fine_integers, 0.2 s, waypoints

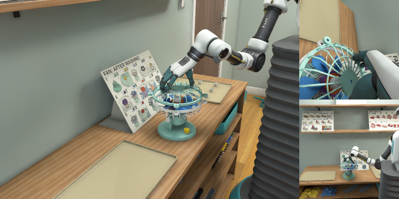R 526 -333 202, -6 -23 -97, 96 -28 1, 96, tips 15 -20 119, 21 113 120, 4 113 122, -12 109 120, -28 104 102. Base. Camera 1330 347 627, -63 -66 -41, -72 69 -2
52632,-33285,20212,23764,17873,-2819,9600,1458,-1969,11908,2085,11327,12026,393,11305,12214,-1243,10903,12022,-2845,10400,10224,0,0,0

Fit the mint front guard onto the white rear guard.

52660,-33227,19231,23767,17865,-2806,9600,1258,-1165,12011,2020,10132,12433,438,10554,12338,-1152,10468,12170,-2839,10404,10221,-4,-2,1
